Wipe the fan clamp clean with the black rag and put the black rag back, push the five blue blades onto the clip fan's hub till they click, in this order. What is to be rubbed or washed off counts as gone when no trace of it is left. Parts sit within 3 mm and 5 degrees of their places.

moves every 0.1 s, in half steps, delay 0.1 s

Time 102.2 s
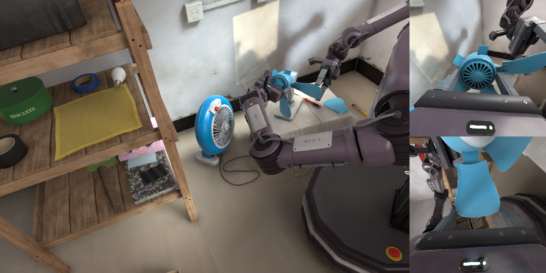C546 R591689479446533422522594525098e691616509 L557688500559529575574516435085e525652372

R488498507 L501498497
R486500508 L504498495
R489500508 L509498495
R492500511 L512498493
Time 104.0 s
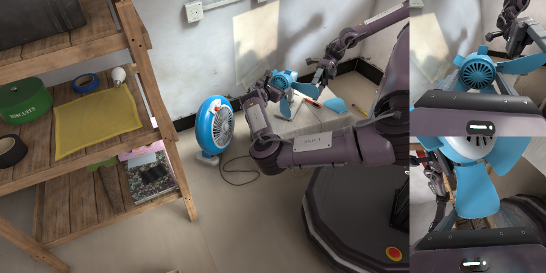C546 R588689481446533423525594523098e689618510 L558688500559529575574517435085e525652372

R504496495506496506512
hold
hold
hold
hold
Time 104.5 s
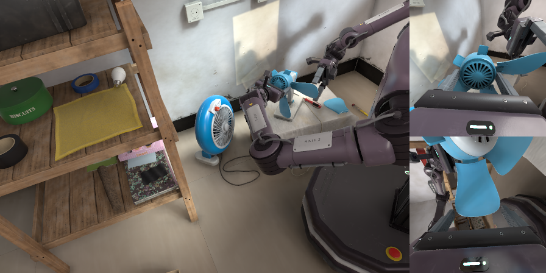C546 R589689480446533423522594525110e690618510 L557688500559529575574516435085e525652372

R502498499501498502500
R503498501 L504498498
R505496504
R507494508
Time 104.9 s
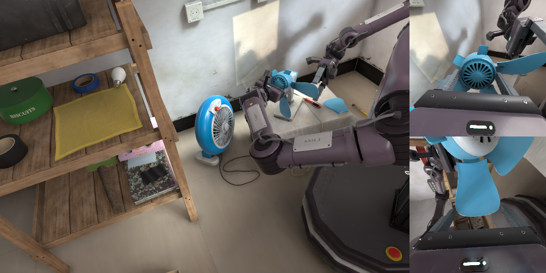C546 R589689481446533422522594525110e690618510 L557688500559529575574517435085e525652372

R507494510 L501498497503500501500
R509494513 L501498497504502503500
R512492514 L499498498505502504500
R513492516500502496500 L500496500506502506500
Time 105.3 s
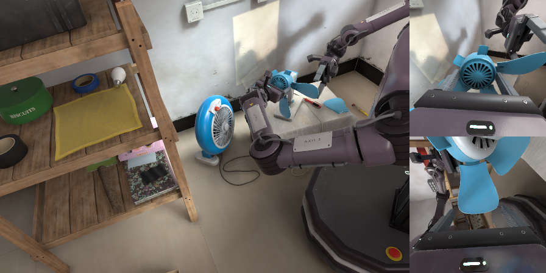C546 R591688484446533422522594525110e690617509 L557688500559529575574519435085e525652372

R515498519498504488500 L502498499509504509500
R516504521494506481500 L501498497511504512500
R518514520491512471500 L501498497512504514500
R518522520489518458500 L502498499514506517500
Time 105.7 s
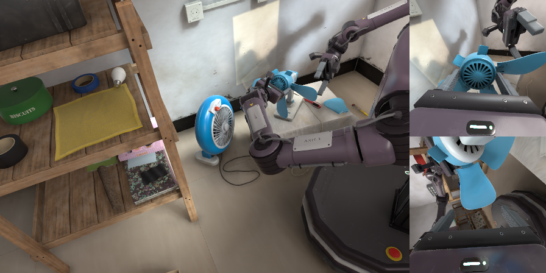C546 R594688488447536423533592521110e691615509 L557688500559528576570529435085e525651372

R519532522487524446500 L502496499515508519500
R519542522484530436500 L499498498515508519500
R519548522482538430500 L499498498516506521500
R520550524482546425500 L502498499516506521500
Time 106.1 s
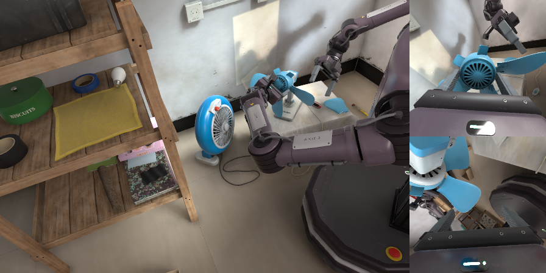C546 R599698494452553430576564495110e691616509 L557688500559528576560549436085e524650372

R522552524483552423500 L502496499515508519500
R523552526484556424500 L499498498517508518500
R524550528486560428500 L499498498518508520500
R525546530488564431500 L502496499516508521500
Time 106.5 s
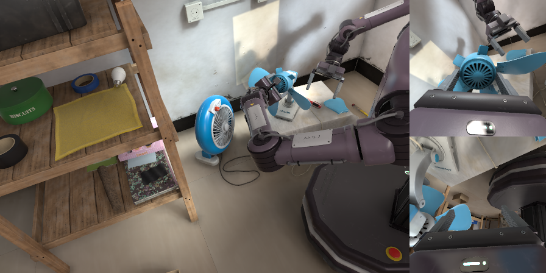C546 R603709499459568440589518458110e690617510 L557688500559528576549563439085e524648372

R527544533492568434500 L502496499516506521500
R528542535492570436500 L501498497518506520500
R528538535494574439500 L499498498517508518500
R531536536497576445500 L500496500515508519500
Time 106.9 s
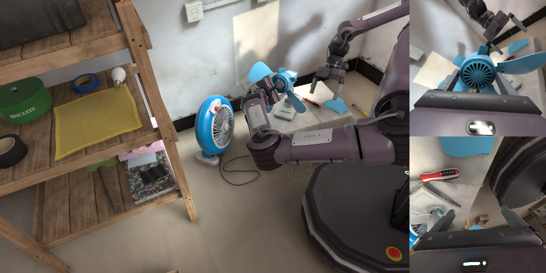C546 R610720508470585456546472416110e688619511 L557688500559528576533578446085e523646372

R532534537501578447500 L502496499518506520500e497486504
R530532538503582451500 L501496497518506520500
R531528540506584456500 L499496498518508520500
R534526541508584459500 L500496500518508520500
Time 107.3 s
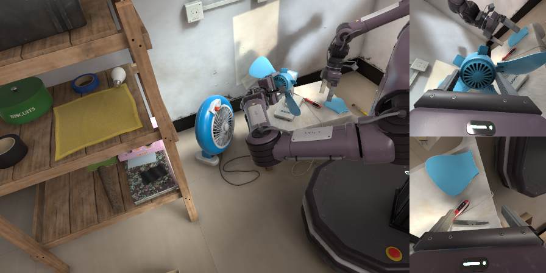C546 R617727517482594472476469408110e687620512 L557688500559527576516588456085e522643373

R532522542510584465500 L500496500517506518500
R531518540512582468500 L501496497514506517500
R528512535513576474500 L501496497512506514500
R525510530515566481500 L501498497511504512500
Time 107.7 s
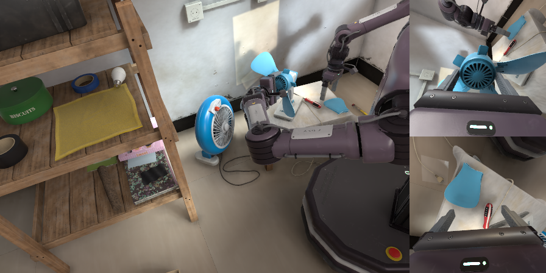C546 R624732526494599489421488439110e686621512 L557688500559527576502594465085e522642373

R520506524513552486500 L502498499510504510500
R515504519510540490500 L500498500508504507500
R509502513508526493500 L501496497505502504500
R506500506504516495500 L503496496504500503500
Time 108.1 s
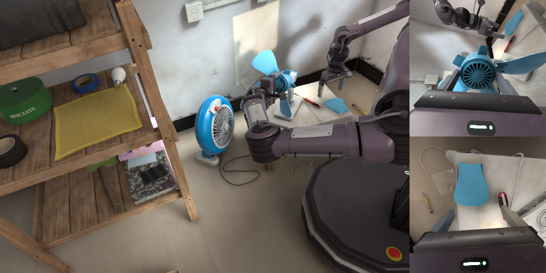C546 R627734531500600498406499467110e685622513 L557688500559527576495595470085e522641373

R504498503 L501498497
hold
hold
hold
R509516495503502501500
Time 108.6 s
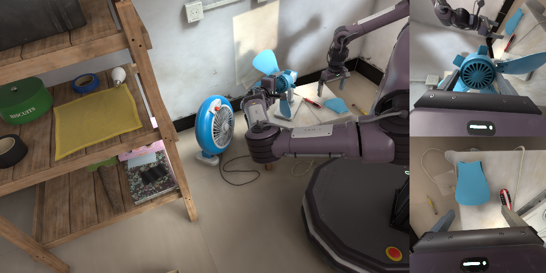C546 R628734531501600498405500470110e685622513 L557688500558527577495595470085e522641373

R516536491504504503500
R520542491505502504500
R519540492505502502500
R512530496
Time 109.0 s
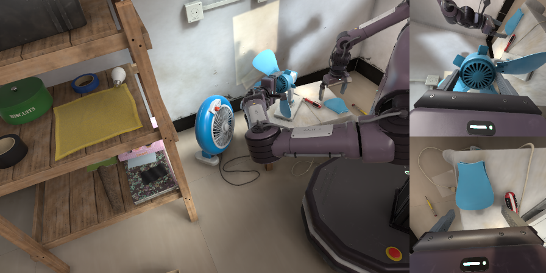C546 R631740530499600500404499472110e685622513 L557688500558527577495595470085e522641373

R504520498
R499512498501500502500
R499506498
R500502500
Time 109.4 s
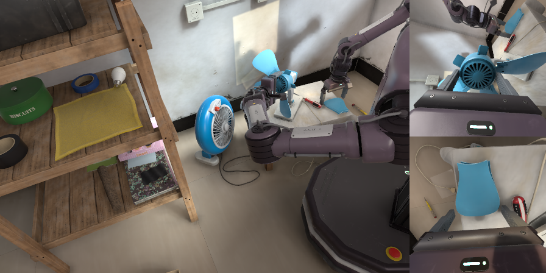C546 R632746529499600502404500472110e684624513 L557688500558527577495595470085e522641373

hold
hold
hold
R502498499500500500486
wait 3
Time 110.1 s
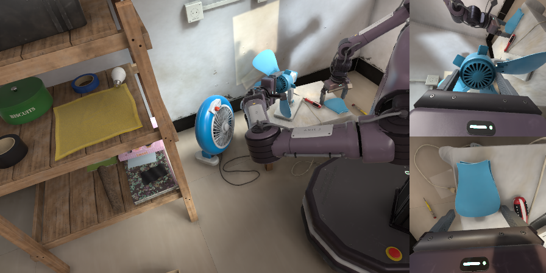C546 R632746530499600502404500472110e684624513 L557688500558527577495595470085e522641373

hold
hold
R499496498500500500490
R499496498500500500490
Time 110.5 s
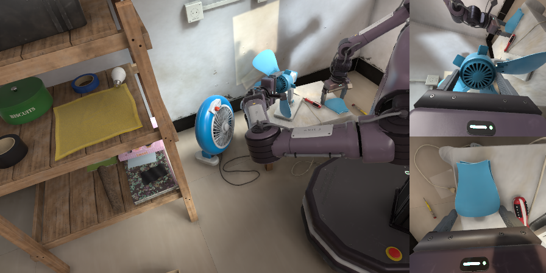C546 R632746529499600502404500472099e684624513 L557688500558527577495595470085e522641373

R500498500500500500490
hold
hold
hold
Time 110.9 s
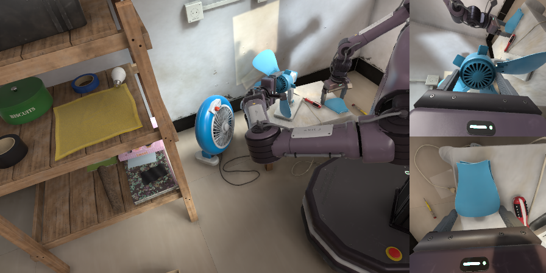C546 R632746530499600502404500472099e684624513 L557688500558527577495595470085e522641373

R499494498
R499490498
R502484499
R502476499
R498470496500498500500
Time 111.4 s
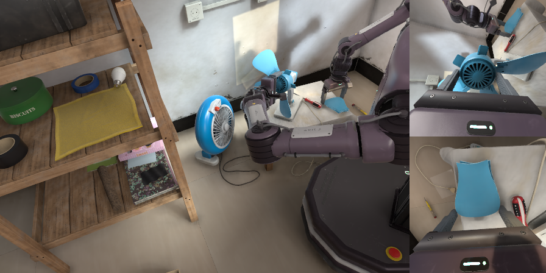C546 R632744530499600502404500472099e685623513 L557688500558527577495595470085e522641373

R497468495498492501500
R493466488496482505500
R488468482492470507500
R483474473491456509500
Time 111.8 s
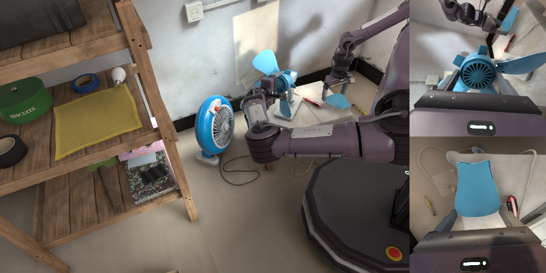C546 R631738528498600500406498466099e687620512 L557688500558527577495595470085e522641373

R480478463489444513500
R475480454487432518500
R468480449487420523500
R466478446488414529500
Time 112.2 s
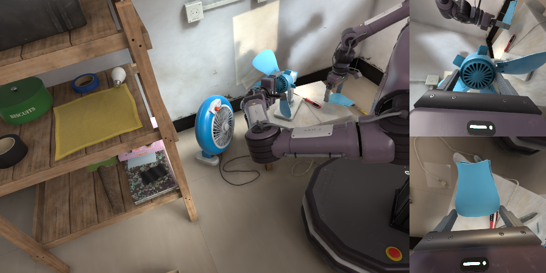C546 R626733521490599489429485431099e689617510 L557688500558527577495595470085e522641373

R467476443490412535500
R467472443492410541500
R467470443497412545500
R468466445499416548500
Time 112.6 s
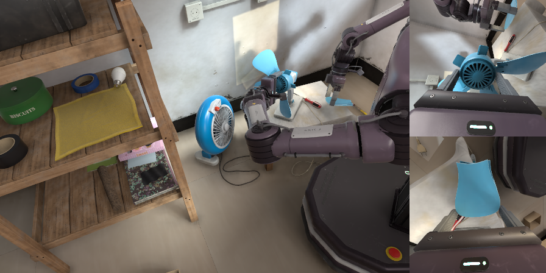C546 R619728508478593470494468405099e689616510 L557688500558527577495595470085e522641373

R469462446501418552500
R470460448504420557500
R471458450506422561500
R472454452508426566500
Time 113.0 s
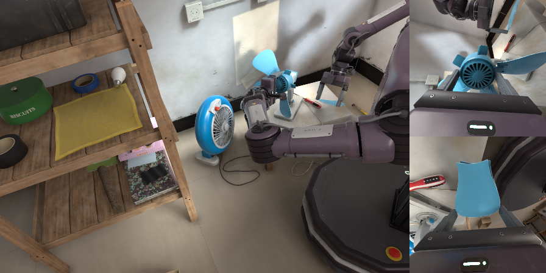C546 R611719495466580451569486429099e690613509 L557688500558527577495595470085e522641373

R474452453512430569500
R475450454513434570500e505498497
R476448456515438574500e504502495
R477446458517442577500
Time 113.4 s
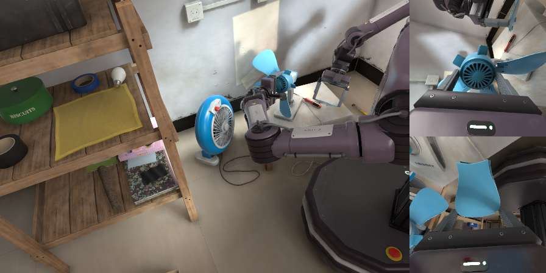C546 R605708485457565437590535474099e692612508 L557688500558527577495595470085e522641373

R479446461518446579500
R480448468518454575500
R482450471517462568500
R484458479515470560500
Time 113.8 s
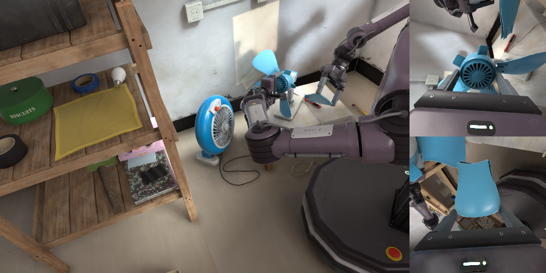C546 R600697477451547427558581512099e692611508 L557688500558527577495595470085e522641373

R484466488511478549500
R484474495508486536500
R485482501506492524500
R487490505505496513500
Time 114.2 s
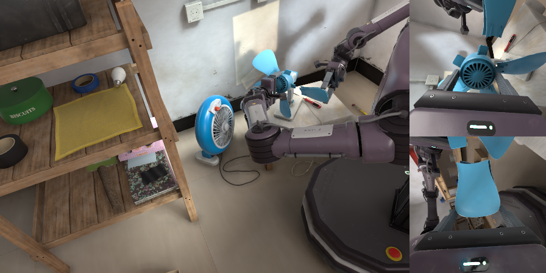C546 R596690475448536422525593526099e692611508 L557688500558527577495595470085e522641373

R487496505503498505500
R489498506
R494498506
R496498502
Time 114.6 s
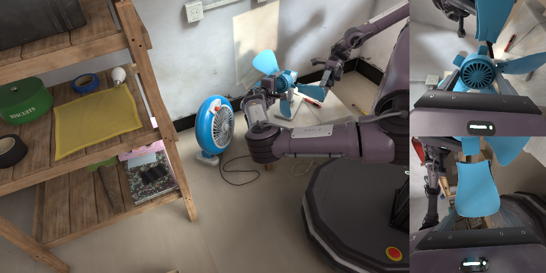C546 R594689477448535422521594528099e691613509 L557688500558527577495595470085e522641373

R497498499
hold
hold
R500498500
R498498501498500501500
